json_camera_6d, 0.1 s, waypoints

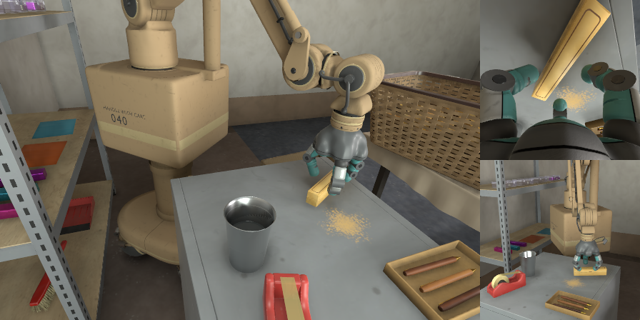R 203 36 586, -5 86 50, 75 36 -56, 61, tips 0 -41 119, 35 20 120, -35 20 120. Camera 366, 4 -87 -49
{"arm": {"position": [0.203, 0.036, 0.586], "rotation": [0.662, -0.349, 0.663, 0.748, 0.362, -0.556], "gripper": 0.061, "thumb": [0.000, -0.041, 0.119], "index": [0.035, 0.020, 0.120], "middle": [-0.035, 0.020, 0.120]}}

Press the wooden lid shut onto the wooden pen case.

{"arm": {"position": [0.202, 0.004, 0.570], "rotation": [0.663, -0.347, 0.664, 0.748, 0.355, -0.561], "gripper": 0.074, "thumb": [0.000, -0.047, 0.119], "index": [0.041, 0.024, 0.120], "middle": [-0.041, 0.024, 0.120]}}
